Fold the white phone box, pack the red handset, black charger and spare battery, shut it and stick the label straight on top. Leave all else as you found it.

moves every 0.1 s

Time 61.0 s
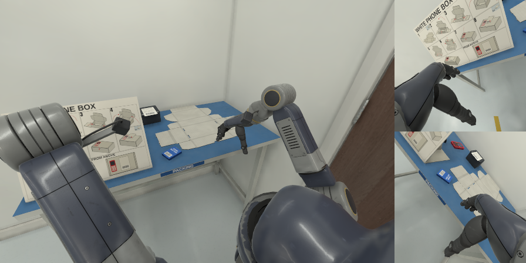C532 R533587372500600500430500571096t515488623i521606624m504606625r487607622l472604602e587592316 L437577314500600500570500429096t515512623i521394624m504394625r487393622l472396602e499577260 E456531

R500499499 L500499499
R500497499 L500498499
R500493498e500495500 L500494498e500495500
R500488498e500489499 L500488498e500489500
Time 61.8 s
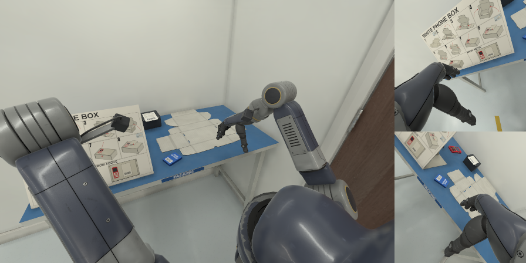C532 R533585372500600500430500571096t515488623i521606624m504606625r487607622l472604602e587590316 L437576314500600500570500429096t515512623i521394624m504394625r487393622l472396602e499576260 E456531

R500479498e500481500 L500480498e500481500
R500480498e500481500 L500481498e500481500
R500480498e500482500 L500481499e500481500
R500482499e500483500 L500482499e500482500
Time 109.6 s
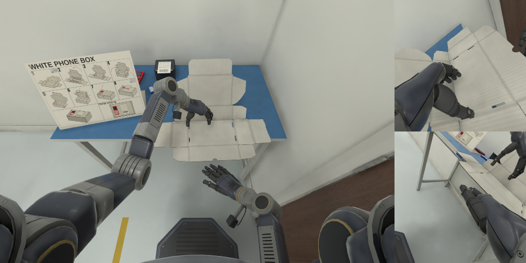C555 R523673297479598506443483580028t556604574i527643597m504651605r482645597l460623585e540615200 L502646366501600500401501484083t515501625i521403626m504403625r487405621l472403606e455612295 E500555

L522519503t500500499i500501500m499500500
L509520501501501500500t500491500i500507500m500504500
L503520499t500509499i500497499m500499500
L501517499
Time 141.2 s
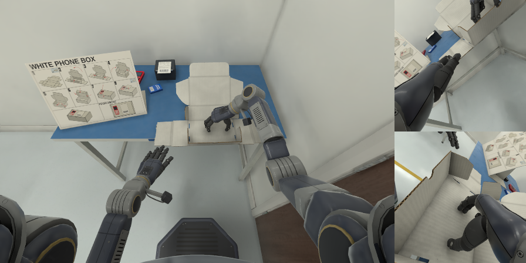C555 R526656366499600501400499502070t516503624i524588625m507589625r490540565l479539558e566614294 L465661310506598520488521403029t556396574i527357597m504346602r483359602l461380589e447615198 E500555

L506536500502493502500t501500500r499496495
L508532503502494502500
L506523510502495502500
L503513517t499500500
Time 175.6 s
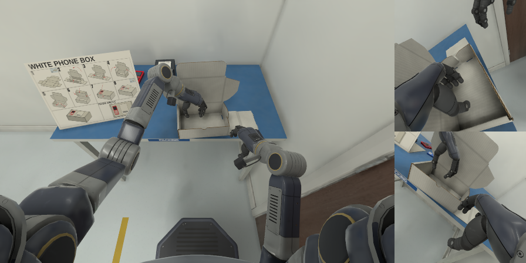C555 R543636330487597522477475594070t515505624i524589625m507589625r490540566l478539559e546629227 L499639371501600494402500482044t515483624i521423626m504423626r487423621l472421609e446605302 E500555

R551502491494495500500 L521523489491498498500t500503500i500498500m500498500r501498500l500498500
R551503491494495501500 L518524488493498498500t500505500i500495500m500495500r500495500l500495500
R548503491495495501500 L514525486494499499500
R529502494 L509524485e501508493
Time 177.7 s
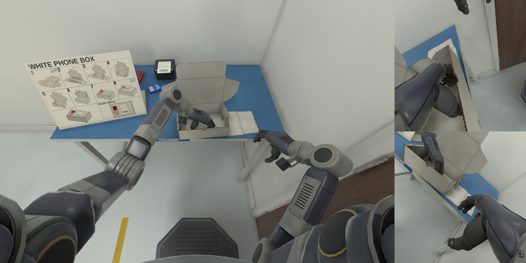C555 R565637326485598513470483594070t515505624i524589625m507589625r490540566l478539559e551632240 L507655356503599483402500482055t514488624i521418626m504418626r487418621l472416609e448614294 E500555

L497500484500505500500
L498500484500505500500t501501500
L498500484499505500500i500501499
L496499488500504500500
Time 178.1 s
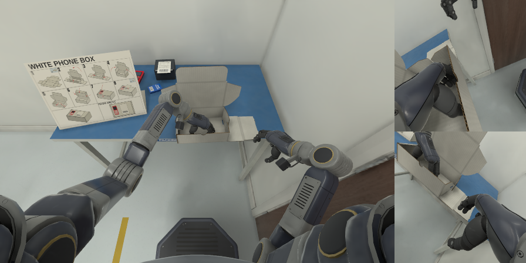C555 R565637326485598513470483594070t515505624i524589625m507589625r490540566l478539559e551632240 L506655350502599483401500489055t515488624i521418626m504418626r487418621l472416609e447616290 E500555

L490499505505503500500
L484498522509503501500i501500500
L482498530510502501500
L483500530510501501500
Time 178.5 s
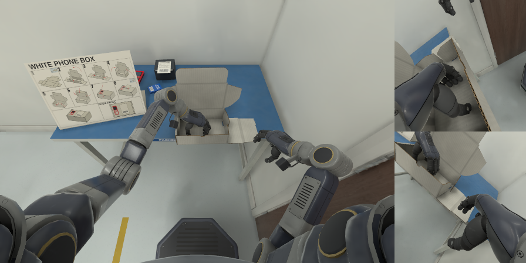C555 R565637327485598513470483594070t515505624i524589625m507589625r490540566l478539559e551632240 L500655357500600493400500494055t515488624i521419625m504418626r487418621l472416609e445615293 E500555

L488506522507501500500
L495512513i499500500
L499509505501500500500
Lt497499500
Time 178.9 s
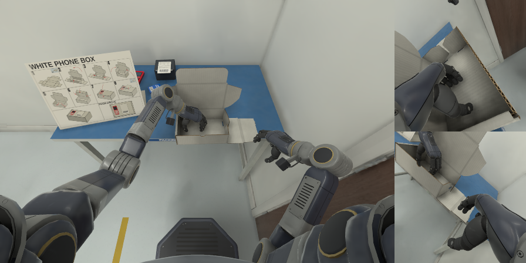C555 R565637327485598513470483594070t515505624i524589625m507589625r490540566l478539559e551632241 L497656365500600500400500494056t518489624i521418625m504419625r487418621l472416609e445612296 E500555

Lt496499500
L498508500t495499500
R499500500 Lt494498500
Rt516509501i501509499m500505500r500499501 Li500500501
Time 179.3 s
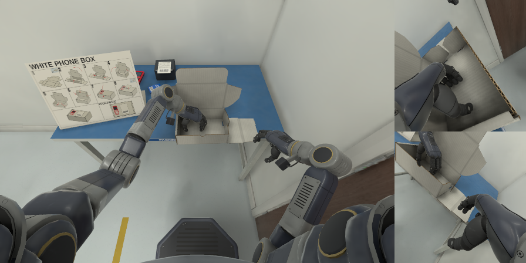C555 R565637327485598513470483594070t515505624i524589625m507589625r490540566l478539559e551632241 L497656365500600500400500494056t518489624i521418625m504419625r487418621l472416609e445612296 E500555

Rt543530495i501526493m499516500r499500517l500499506 Lt493498500
Rt555556479i502538485m499544492r496527548l497508530 Lt493498500m499499501
Rt540573461i502538480m498552483r493579547l487542544
Rt498575453i502529479m498541481r493598517l481574526 Lt494499500
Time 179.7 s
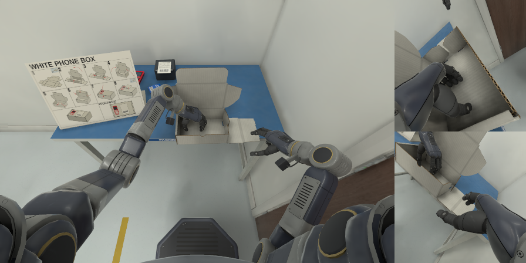C555 R565637327485598513470483594059t573554607i526626612m506629620r487564614l476547590e551632241 L497656365501600500400501494055t516488625i521418626m504418625r487418621l472416609e445612296 E500555

Rt483550466m499523483r496576488l483574498
Rt484523485i500508491m500511490l494546482
Rt493507495r500510491l499517487 Li500500499
Rt497502499m500502498r500507493l500505494 Lt495499499
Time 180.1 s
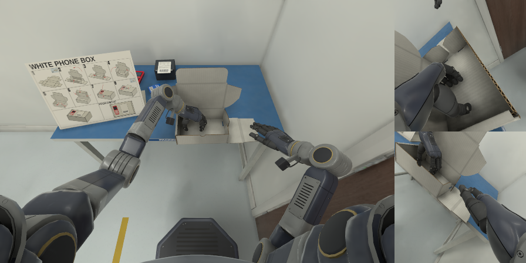C555 R565637327485598513470483594030t558603575i527643597m505653602r483640602l460621588e551632241 L497656365501600500400501494055t515488625i521418626m504418625r487418621l472416609e445612297 E500555

hold
Rr500503497
hold
Rt500500501 Li500500501
hold
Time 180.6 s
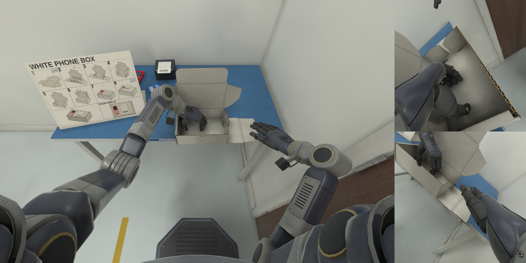C555 R565637327485598513470483594029t556604574i527643597m505653602r483645597l460622585e551632241 L497656365501600500400501494055t514488624i521418625m504418625r487418621l472416609e445612296 E500555

L499508499500500501500
Rt500499500 Lt498499500
Rt500501500 Lt499499501i499499500
Re503500498 Lt500500501
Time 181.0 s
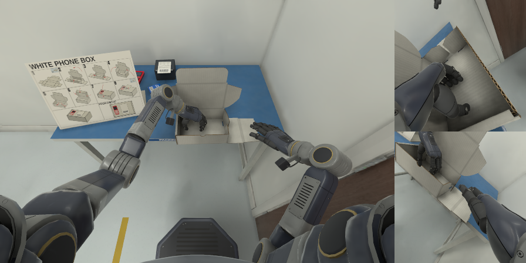C555 R565637327485598513470483594030t557603574i527643597m505653602r483645597l460622585e551632241 L497656365501600501400501495054t512487624i521419626m504418625r487418621l472416609e445612296 E500555

Rt498501500 Lt501500501
Rt499500500
R497507496501503499500e503498481 Lt502500500
R493523488501511498500e504491447 Lt502500500
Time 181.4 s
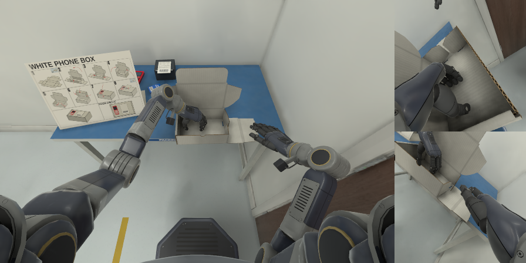C555 R564638327485598514472482594030t555604574i527643597m505653602r483645597l460622585e551632238 L497656365500600501400500495054t512487625i521419625m504419625r487418621l472416609e445612296 E500555

R489535481502517497500 Lt503500500
R488537479503519496500 Lt503500500
R486537481502518497500
R486537483502517497500 Lt504501500
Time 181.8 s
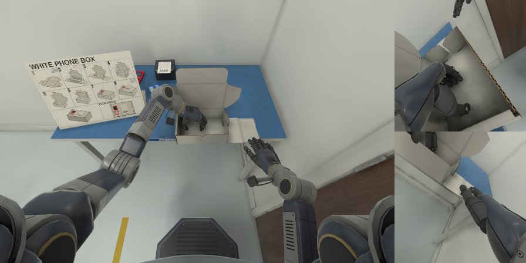C555 R559656318495598519500481598030t556604574i526643597m504654602r483645597l460622585e554622209 L497656366501600501400501495054t513488624i521418625m504418625r487418621l472416609e445612297 E500555

R486537488503515497500
R487535495503512497500 Lt505501500
R488533501502510498500 Lt505501501
R490530505502508498500
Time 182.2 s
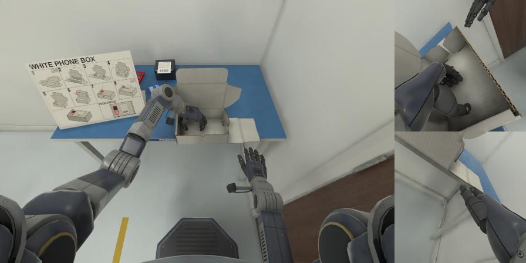C555 R554671316502597523517477596030t556604574i526643597m504654602r483645597l460622585e544617202 L497656366501600501400501495055t514488624i521418625m504418625r487418621l472416609e445612296 E500555

R493523511502506498500
R496511519
R498503523500501499500 Lt504501500m499498500
R499499524 L499509498
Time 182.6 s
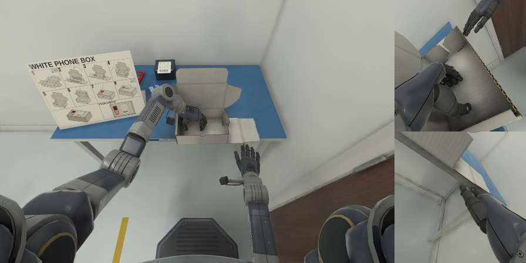C555 R553676325506597524520476595030t556604574i526643597m504654602r483645597l460622585e538621210 L497656366500600501400500495055t515488625i521418625m504418625r487418621l472416609e445612296 E500555

R500493519e502509517
R500483509e500504507 Li499500500
R502477503500498501500e505502501
R506477503499493501500i500501500 Lm500499501
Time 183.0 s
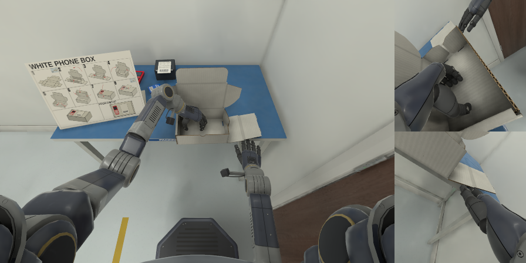C555 R553669328504597523518477596029t556604574i526641599m505654602r483645597l460622585e540623214 L497656366500600501400500495055t515488624i521418625m503417625r487418621l472416609e446612297 E500555

R510478506499488500500 Lm500500501
R511480508499484500500i501503497 Lm501500501
R512480510498482500500i501506493 Lt503502501
R512480511498481500500i501504494 Lt502502500
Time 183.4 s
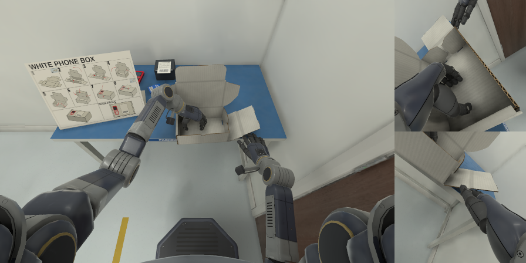C555 R557662331500598520498480598029t556604574i526641600m504654602r483645597l460622585e547627220 L497656366500600501400500494055t516488624i520418625m503418625r487418621l472416609e445612296 E500555

R511481510497481500500 Li500501500
R510481510496482499500i501503496 Lt502502500m501500500
R510481510495482499500i500504494
R510482509495482499500i501504493 Lt501502500i501501500
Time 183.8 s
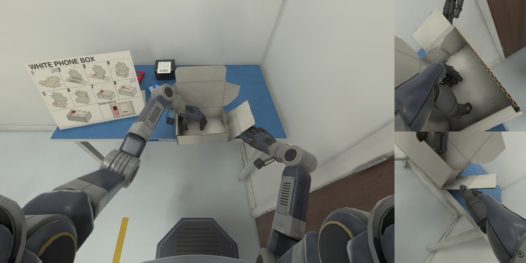C555 R563653336496599513467487593029t556604574i526642599m504654602r483645597l460622585e551631235 L497656366500600501400500494055t516488624i520418625m504418625r487418621l472416609e445612296 E500555

R509482510495482498500i501504494 Lm501500500
R507481511494483497500i501504493
R505481512494483497500i501503493 Lt501502501m501500501
R503481513494483496500
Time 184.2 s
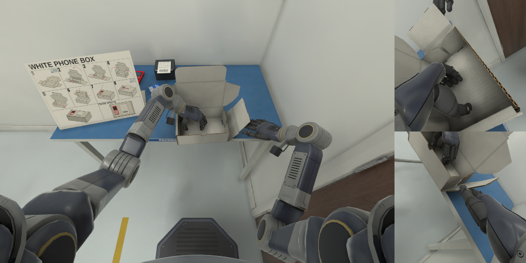C555 R566646340498600503443496582030t556604574i526644597m504654602r483645597l460622585e557631255 L497656366500600501400500494055t516488624i521418625m504418625r487418621l472416609e445612296 E500555

R499480513494484496500i501502494 Lt500502501
R494480513495486496500i501504493 Li501501500
R488480512496487496500i501502498
R482480510496489497500
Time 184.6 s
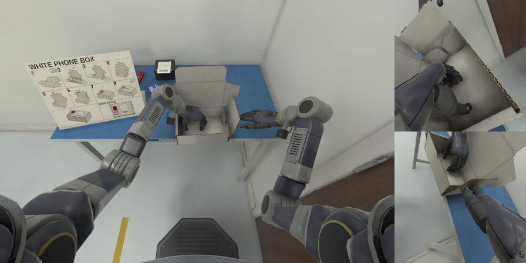C555 R563637346505600496427506568031t556604574i527645592m504654602r483645597l460622585e562627271 L497656366500600501400500494054t516488625i522419625m504419625r487418621l472416609e445612296 E500555

R488486505498493498500i501500501
R506499495500501500500i501500501 Li500500501
R519509485502507502500i501500501 Lt500502500
R522512479503510503500i501499502 Li500499500m500499500
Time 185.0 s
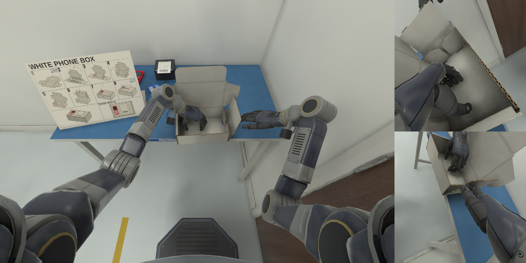C555 R566637342504600496429505571031t556604574i527645594m504654602r483645597l460622585e563627272 L497656366500600501400500494054t515488625i521419626m505418626r487418621l472416609e445612296 E500555

R519511475502511504500i501499502
R515509469501513504500 Lt500502499i500499500
R511507464500515503500i501500501
R508505464499516503500i501501499 Lm499500500
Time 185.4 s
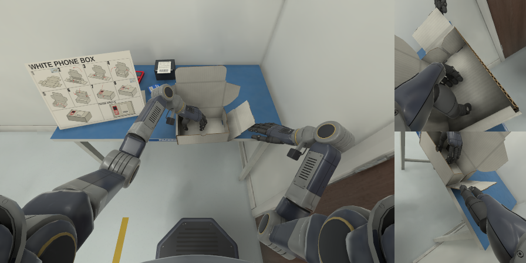C555 R572641331498600498443501582030t556604574i528644595m504653602r483645597l460622585e559631258 L497656366500600501400501494055t515488624i521419625m504418625r487418621l472416609e445612296 E500555

R507503466498516504500i499499501 Li500499500
R505502470498516504500i499499502
R502500473498516505500
R500499476498515505500 Lt500502501m500500501
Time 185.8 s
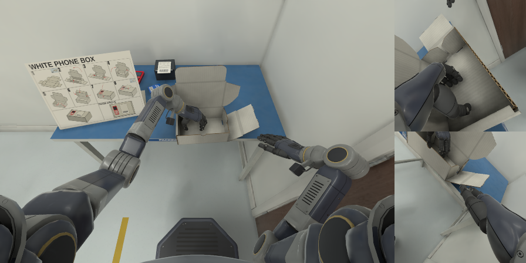C555 R574641316489599497468499595030t556604574i527644597m504653602r483645597l460622585e553632245 L497656366501600501400501494055t515488624i521419625m504418625r487418621l472416609e445612296 E500555

R499498481498512504500
R499499491499506502500i500500499
R499500498 Lt501502501
Ri500500499
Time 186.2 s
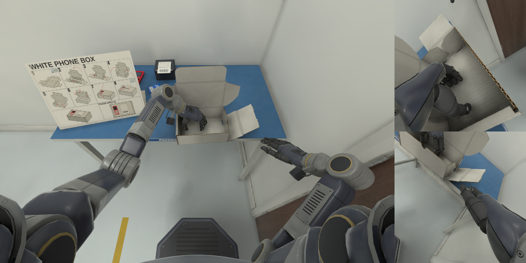C555 R574641312486599497476499597030t556604574i527644596m504653602r483645597l460622585e550632240 L497656366500600501400500494055t515488625i521418625m504418625r487418621l472416609e445612296 E500555

Li500499501m500500501
Ri500500501
hold
Rt508494504i499496506m500498502 Lm501500500
Rt522471519i497485515m500488510r501495505l501499501 Lt501502500
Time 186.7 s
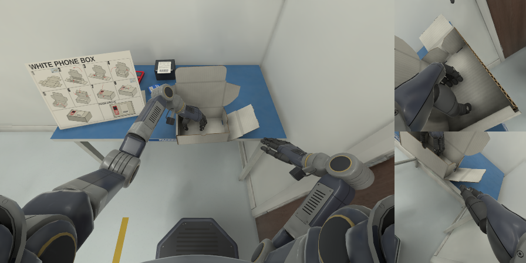C555 R574641312487599497476500597031t557603575i527643598m504653602r483645597l460622585e550632240 L497656366501600501400501495054t515488625i521419626m504418626r487418621l472416609e445612296 E500555

Rt516441537i495472522m500472519r502485514l503496506
Rt485416546i495472520m499468518r504474519l507490511 Li500498500
Rt446412534m499470513r504470518l510486514
Rt444438515i499487506m500481506l509486512
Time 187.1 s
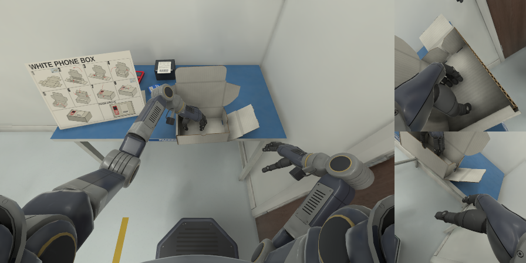C555 R574641312487599497475500597079t555522623i521614621m504620623r486620616l467614595e550632240 L497656366501600501400501495054t515488625i521418626m505418626r487418621l472416609e445612296 E500555

Rt465465500m500487502r501487505l506490507 Lt501502499i500499499
Rt488486497i500495502l502495503 Lm499500500
Rt493495498
Lt501502500
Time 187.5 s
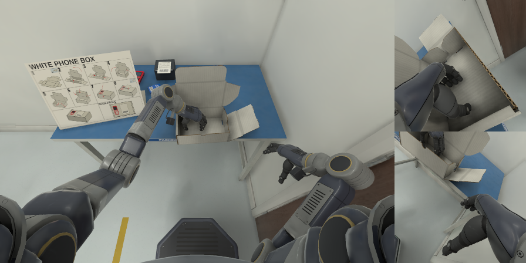C555 R574641312487599497475500597096t519488623i521606624m504607625r487607621l472601604e550632240 L497656366501600501400501495055t515489624i521418625m504418625r487418621l472416609e445612296 E500555

R500499501500501501500t496502500i500497501m500497500r500497500l500502499
R500499512502503503500t499503501 Lt501502501
R501499526505506506500t500505501i500496501m500496500r500496500l499500500
R501498533507507508500t500506502i500496501m500499500r500497500 Li501499501
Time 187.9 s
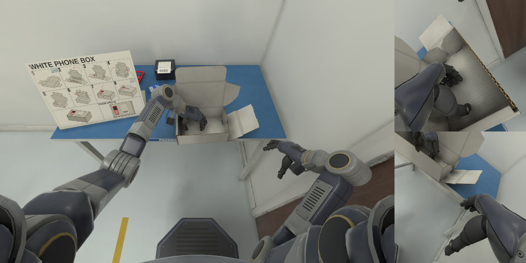C555 R574641318482598501480495598096t515491624i521603625m504604625r487604621l472602604e551632242 L497656366500600501400500495055t514488624i521418625m504418625r487418621l472416609e445612296 E500555

R500498533507508508500t500503500i500496500m500497500r500497500l500498501 Lt502502501
R500498533507508508500t500505501i500496501m500497501r500496500l500499501
R500498533507508508500t500514502i500493502m500495501r500494500l500498501
R501498532507508508500t500503500i500497500m500495500
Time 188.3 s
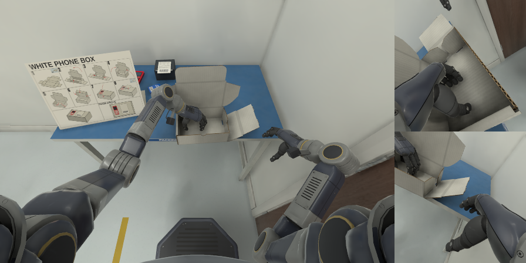C555 R574640334470595513493484598086t515498625i521598626m504600626r487599621l472598605e554632247 L497656366500600501400500495055t515488625i521418625m504418625r487418621l472416609e445612296 E500555

R500498532507508508500t500508501i500495500m500497500r500495500l500497501
R500498533508508508500t500494499i500503499l500499500
R500499531507508508500t500498499i500501499l500498501
R500499519505505505500t500510500i500495501m500495500 Li500499500
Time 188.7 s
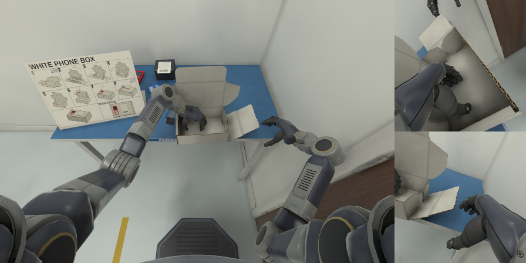C555 R574639348461588527507474596082t515500625i521596626m504597625r488594621l472596606e555632251 L497656366500600501400500495055t515488625i521418626m504418625r487418621l472416609e445612296 E500555

R499499507t500498499i500500499m500498500
Rt500503500i500498500m500498500
Rt501516499i500491500m500495500
R499501499499500500500t500499500i500499500m500499500 Lm500499501
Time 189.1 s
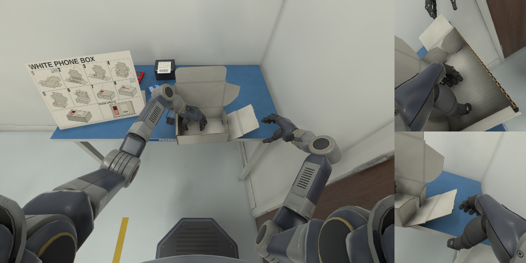C555 R574639350460587529509472596071t515506625i521591626m504594626r488594621l472595607e555632251 L497656366500600501400500495055t515488625i521418625m504418625r487418621l472416609e445612296 E500555

R495504500493500502500t500494499
R490507502486499504500i500506499
R486509503484499505500
R483509502487499505500
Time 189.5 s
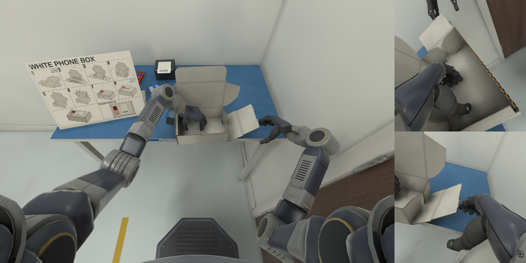C555 R570642350455588514509489599077t515501624i521593625m504593625r488594621l472595607e557631256 L497656366500600501400500495055t515488625i521418625m504419625r487418621l472416609e445612296 E500555

R478504499494499503500
R474498497502499502500t500499500m500501500l500501500 Lt501502499i499499500
R475494498507497500500
R481491499510494498500t500498500i500502500m500502500r500502500l500502499
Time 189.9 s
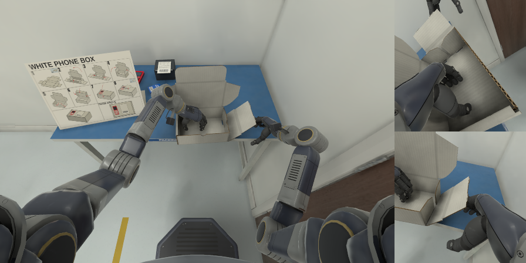C555 R560642350452587512507490599079t515500624i521594625m504594625r488594621l472594607e556632253 L497656366501600501400501495056t515489624i521418625m504418625r487418621l472416609e445612296 E500555

R489491502509490496500 Lt501501500
R496492505507487495500t500497500i500504500m500503500r500503500l500504498
R500493507505484495500
R502494507504483494500t500497500i500504500m500503500r500503500 Lt501500501m501499501
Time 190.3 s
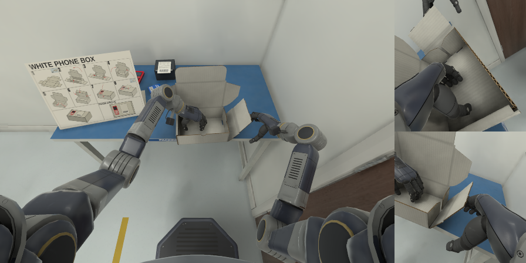C555 R557639352455589513487479597085t515497624i521597625m504596626r487597621l473595607e557631256 L497656366501600501400501495056t515489624i521418625m504418625r487418621l472416609e445612296 E500555

R503494507504483493500i500503500l499504498
R503494507504483493500t500497500i500504500m500503500r500503500l499505498
R503494507504482493500i500503500
R503494507503482493500t500497500i500504500m500504500r500503500l499505497
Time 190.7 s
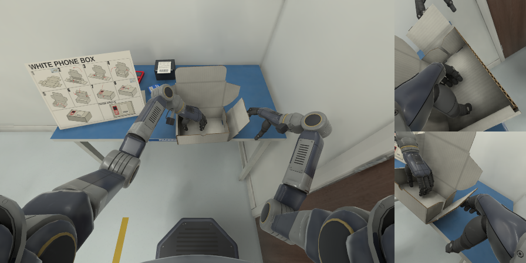C555 R559636355462592508460476588092t515494624i521602625m504599626r487600621l472599605e562629267 L497656366500600501400501494056t516489624i521418625m504418625r487418621l472416609e445612296 E500555

R503494508503483493500
R502494508504483493500t500497500i500503499m500503500r500503500l500503498 Lt500500501i500501500
R501494507504483493500
R502494506504483494500i501504499m500502500r500503500l500505498 Lt499500500
